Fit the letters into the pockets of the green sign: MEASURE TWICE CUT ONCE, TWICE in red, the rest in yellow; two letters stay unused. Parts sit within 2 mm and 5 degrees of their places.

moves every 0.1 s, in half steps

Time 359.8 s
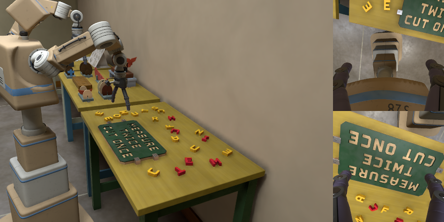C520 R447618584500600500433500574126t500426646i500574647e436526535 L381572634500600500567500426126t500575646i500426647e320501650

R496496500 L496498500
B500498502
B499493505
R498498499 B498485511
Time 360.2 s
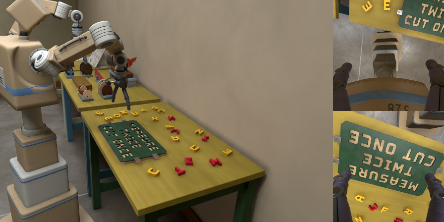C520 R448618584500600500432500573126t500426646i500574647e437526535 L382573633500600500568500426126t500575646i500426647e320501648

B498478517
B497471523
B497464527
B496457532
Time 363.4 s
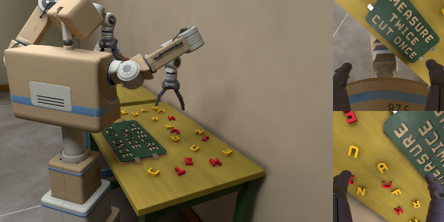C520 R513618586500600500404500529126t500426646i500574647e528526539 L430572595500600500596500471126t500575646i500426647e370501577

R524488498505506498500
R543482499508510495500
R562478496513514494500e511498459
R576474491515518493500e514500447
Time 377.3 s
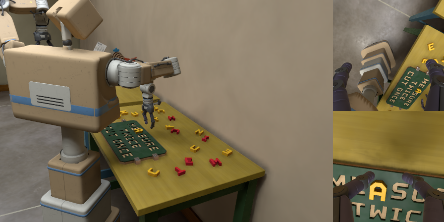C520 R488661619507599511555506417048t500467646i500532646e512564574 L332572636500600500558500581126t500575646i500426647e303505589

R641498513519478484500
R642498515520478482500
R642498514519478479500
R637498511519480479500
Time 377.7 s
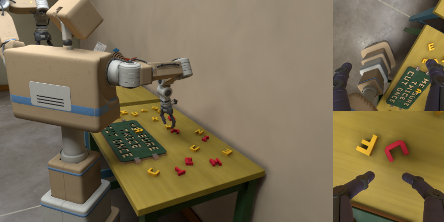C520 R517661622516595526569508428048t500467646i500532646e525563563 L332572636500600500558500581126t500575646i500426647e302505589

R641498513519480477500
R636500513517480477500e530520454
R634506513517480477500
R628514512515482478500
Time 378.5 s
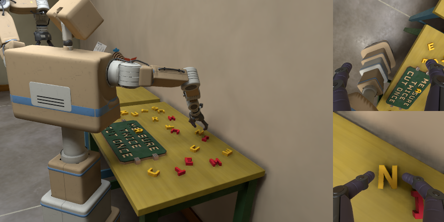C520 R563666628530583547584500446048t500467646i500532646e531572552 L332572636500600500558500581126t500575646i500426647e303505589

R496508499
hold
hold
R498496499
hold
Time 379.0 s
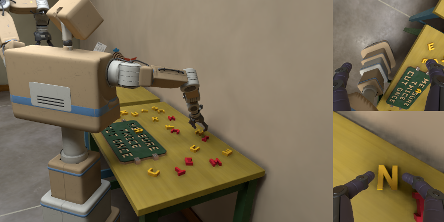C520 R563668628530582548584500446048t500467646i500532646e531574552 L332572636500600500558500581126t500575646i500426647e303505589

R496498499
R496506499
R497512501
R498514499
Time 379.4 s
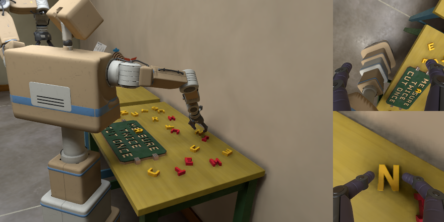C520 R562670629530583548584500446048t500467646i500532646e530575553 L332572636500600500558500581126t500575646i500426647e303505589

R499512497
hold
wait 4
R496496499
hold
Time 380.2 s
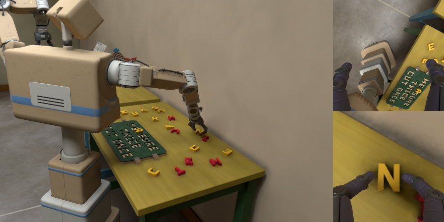C520 R562672628530583548584500446048t500467646i500532646e530576553 L332572636500600500558500581126t500575646i500426647e303505589

R496496499
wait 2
R499498497t500505500i500495500
R499500497498500499500
R499500497t500505500
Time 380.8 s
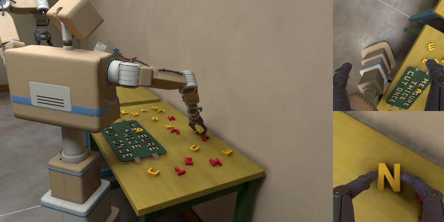C520 R562672629530583547584500446040t500472646i500528646e530577554 L332572636500600500558500581126t500575646i500426647e303505589

Rt500505500i500496500
Rt500505500i500496500
R500494496t500501500i500497500
R500486496t500506498i500489497
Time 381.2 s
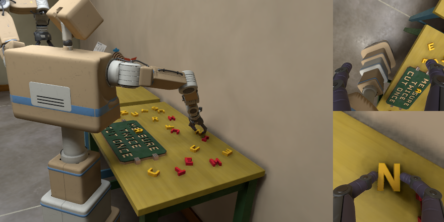C520 R562672628530583547584500446037t500474646i500527647e529577554 L332572636500600500558500581126t500575646i500426647e303505589

R497474497502502501500t500511496i500482494
R491458496500506504500t500513496i500481494
R482450491500512511500t500514496i500480494
R458454480503530527500t500513496
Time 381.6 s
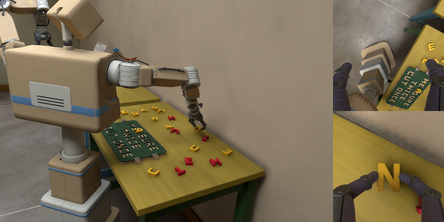C520 R560664627529584546580505440034t500475646i500526646e532571551 L332572636500600500558500581126t500575646i500426647e303505589

R436464467504550540500
R418478458502566550500
R408490454498576555500
R403496452496580554500
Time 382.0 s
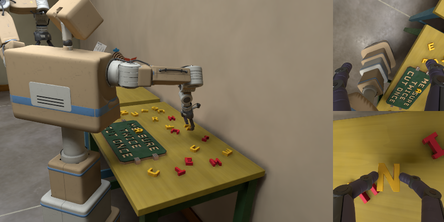C520 R543661619517592536538528412034t500475646i500526646e535568546 L332572636500600500558500581126t500575646i500426647e303505589

R401498451493584553500
R403498452490584550500e496500509
R403498452487586546500e494504511
R401498450482586542500e494508511
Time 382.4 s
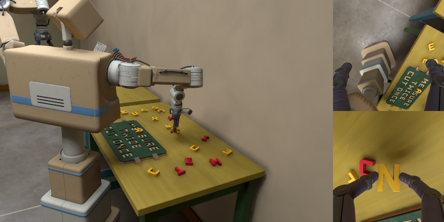C520 R523660609503597523472523407034t500475646i500525646e535569545 L332572636500600500558500581126t500575646i500426647e303505589

R401498450480588542500e493510512
R401500450477588538500e492514516
R403498452472588534500
R405498453469586531500
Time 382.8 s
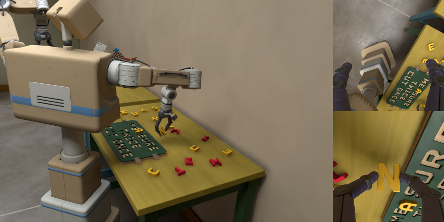C520 R502661598488599509419496442034t500475646i500525646e534571547 L332572636500600500558500581126t500575646i500426647e303505589

R403498452465588530500
R405500451463586524500
R405500451460584521500
R403498452456584520500
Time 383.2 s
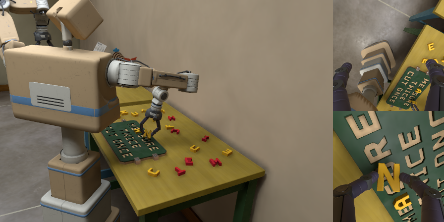C520 R482661588473596495404473503034t500475646i500525646e532576550 L332572636500600500558500581126t500575646i500426647e303505589

R405498453453584516500
R405498451450584513500
R405500451448580508500
R409504452447576505500e473534520
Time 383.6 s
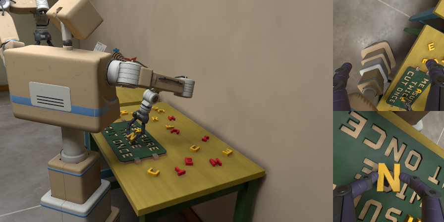C520 R462661578459589482426480565034t500475646i500525646e527583554 L332572636500600500558500581126t500575646i500426647e303505589

R416510457449570504500
R436516467459552501500
R457520477472534500500
R481518488487518501500
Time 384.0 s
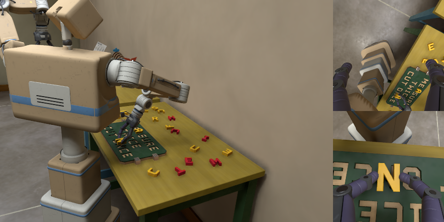C520 R450665572451583474453500588034t500475646i500525646e522590556 L332572636500600500558500581126t500575646i500426647e303505589

R494514493
hold
hold
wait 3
R503498499
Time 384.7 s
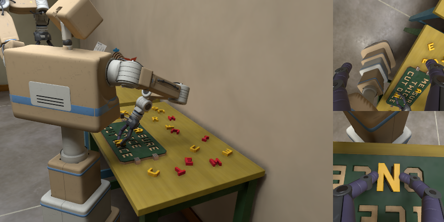C520 R449666572450583474454500589034t500475646i500525646e522592556 L332572636500600500558500581126t500575646i500426647e303505589

hold
hold
hold
R501500498
R501504496500498500500
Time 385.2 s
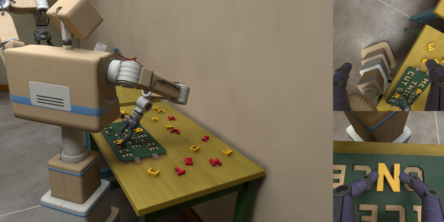C520 R450666572450583474454500589034t500475646i500525646e522592556 L332572636500600500558500581126t500575646i500426647e303505589

R501506496
R501506496
R501508498
R501508498
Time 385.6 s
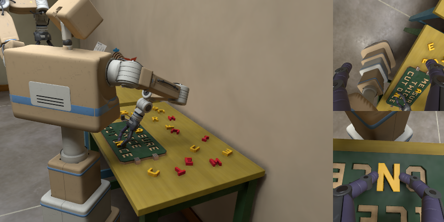C520 R450668571450583473453500588034t500475646i500525646e522593556 L332572636500600500558500581126t500575646i500426647e303505589

R501506498
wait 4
R501500498t500507498i500490497
Rt500499500i500499500
Rt500498500i500502500
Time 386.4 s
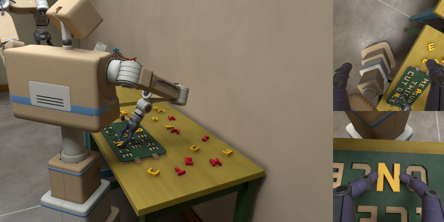C520 R450669572450583474453500588036t500473646i500526646e521593555 L332572636500600500558500581126t500575646i500426647e303505589

R501498498t500496500i500504500
R499490497t500489500i500511500
R500482496t500488500i500513500
R505472491500498500500t500492500i500508500
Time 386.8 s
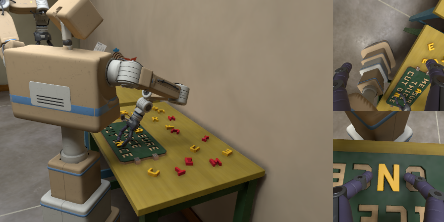C520 R450667571450583474453500588058t500463646i500537646e522593555 L332572636500600500558500581126t500575646i500426647e303505589

R514464480500494500500t500498500i500503500
R534466455500488500500
R557476430501480498500i500499500e541458466
R573486410501472498500e546456453
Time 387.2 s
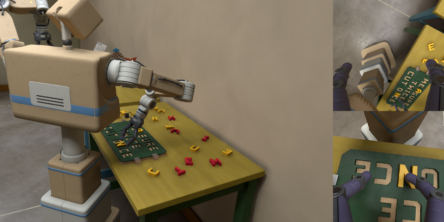C520 R459661561454584469444500583059t500462646i500538646e528587551 L332572636500600500558500581126t500575646i500426647e303505589

R582492398501468498500e543462444
R583498395501468498500e538464440
R582498397498468499500e532468437
R583498395498468499500e527470435
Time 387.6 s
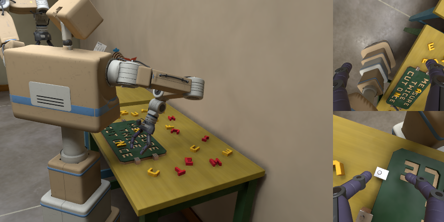C520 R477661539463584460426500568059t500462646i500537646e537579537 L332572636500600500558500581126t500575646i500426647e303505589

R580500396498468499500e522468436
R579506400497468501500
R574512406496470500500
R558520426496476500500
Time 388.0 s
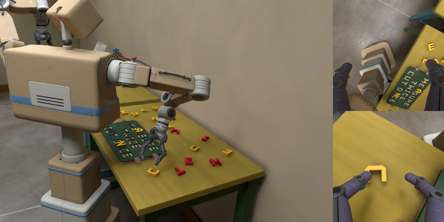C520 R493663519472583452414500551059t500462646i500537646e541574522 L332572636500600500558500581126t500575646i500426647e303505589

R536526451497484501500
R517524477498492499500
R505516493
R500508500
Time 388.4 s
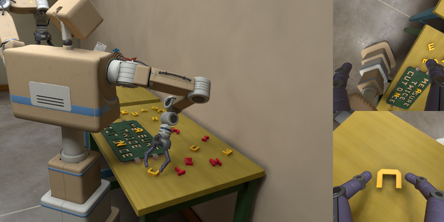C520 R497668514474582449411500546059t500462646i500537646e541575520 L332572636500600500558500581126t500575646i500426647e303505590

hold
hold
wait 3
R496498499
hold
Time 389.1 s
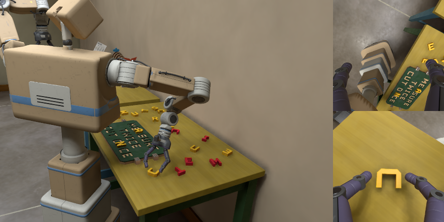C520 R497668514474582449411500546059t500462646i500537646e540576520 L332572636500600500558500581126t500575646i500426647e303505589

R496498499
hold
hold
R498506499
R499514502
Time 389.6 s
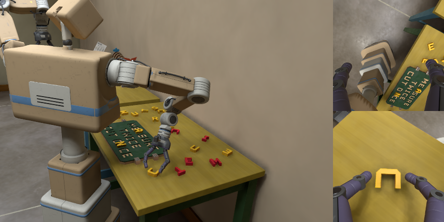C520 R496669515474582449411500546059t500462646i500537646e540576520 L332572636500600500558500581126t500575646i500426647e303505589

R500516500502500501500
R499512497
R499506497
hold
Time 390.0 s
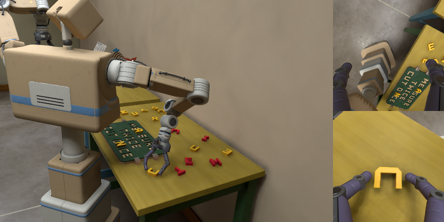C520 R496672515474582450411500546059t500462646i500537646e540577521 L332572636500600500558500581126t500575646i500426647e303505589

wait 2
R498498499501500498500t500505500i500495500
R498500499
Rt500505500i500495500
Rt500505500i500495500
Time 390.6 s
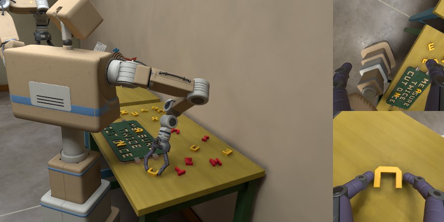C520 R496672515474583450411500546050t500467646i500533646e540578521 L332572636500600500558500581126t500575646i500426647e303505589

Rt500505500i500495500
R499496497t500501500i500499500
R499486497t500504499i500492499
R498474499t500510497i500484496
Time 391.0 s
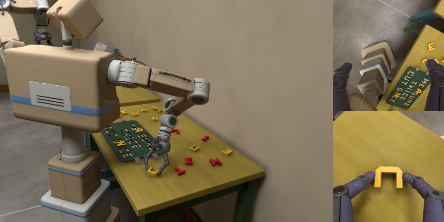C520 R496670515474583450411500546046t500469646i500531647e540577521 L332572636500600500558500581126t500575646i500426647e303505589

R494462504503496503500t500513496i500480494
R489454513508488507500t500513497i500481495
R474456535519468518500t500514497i500480495
R460466555531448527500
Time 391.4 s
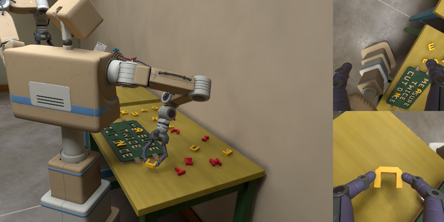C520 R493662520474585455406488531044t500470646i500530646e541574520 L332572636500600500558500581126t500575646i500426647e303505589

R447480572541434533500e497494548
R442492580547426535500e494498555
R441496582547422533500e488508560
R440496584548420531500
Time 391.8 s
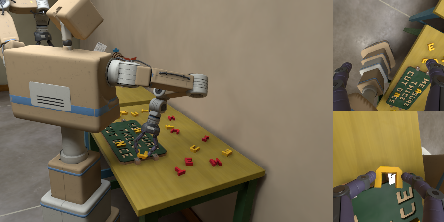C520 R481661537474592470411465471044t500470646i500530646e539574531 L332572636500600500558500581126t500575646i500426647e303505589

R439498582548418527500
R439498582549418523500
R439498582549418519500
R441496582550416515500
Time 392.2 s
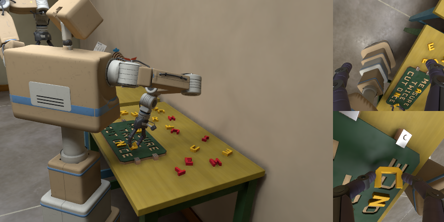C520 R468661556473595486451474417044t500470646i500530646e534577544 L332572636500600500558500581126t500575646i500426647e303505589

R442496580550416510500
R441498582551414507500e461506564
R442498580549416501500
R441498582550416498500
